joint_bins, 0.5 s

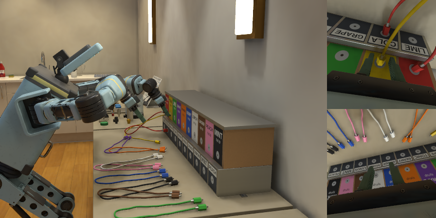R joints 137 55 -84 127 -107 87 -108, 522 -226 222, 58 0 -82, 0 100 0, 38. L joints 131 29 -95 70 76 -68 44, 741 203 152, 51 -1 -86, 2 100 0, 38. Torso joints 311. Base. Camera 296 -1735 557, 21 96 -19, 98 -21 -1

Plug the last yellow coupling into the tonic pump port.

128 128 128 128 128 128 128 89 140 139 134 158 130 113 136 89 128 128 128 128
